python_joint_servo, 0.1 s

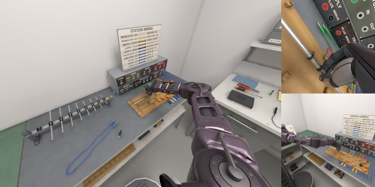R joints 76 54 -101 68 56 -34 22, 610 -392 907, 6 -32 -95, 99 17 0, 4, tips 13 30 105, 20 46 106, 6 47 105, -9 35 49, -18 34 44. Torso joints 727. Base. Head -28 42. Camera 125 -43 1455, 65 -35 -67, -47 -88 0
arm.servo_j([1.335, 0.942, -1.770, 1.189, 0.984, -0.587, 0.382])
arm.gripper.move(0.004)
arm.move_thumb(0.013, 0.030, 0.105)
arm.move_index(0.020, 0.046, 0.106)
arm.move_middle(0.006, 0.047, 0.105)
arm.move_ring(-0.009, 0.035, 0.049)
arm.move_little(-0.018, 0.034, 0.044)
torso.move(0.727)
base.move(0.000, 0.000, 0.000)
head.move(-0.490, 0.734)

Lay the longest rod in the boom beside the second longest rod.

arm.servo_j([1.339, 0.942, -1.769, 1.192, 0.987, -0.593, 0.379])
arm.gripper.move(0.000)
arm.move_thumb(0.014, 0.039, 0.102)
arm.move_index(0.019, 0.041, 0.104)
arm.move_middle(0.005, 0.043, 0.104)
arm.move_little(-0.017, 0.034, 0.045)
head.move(-0.487, 0.734)
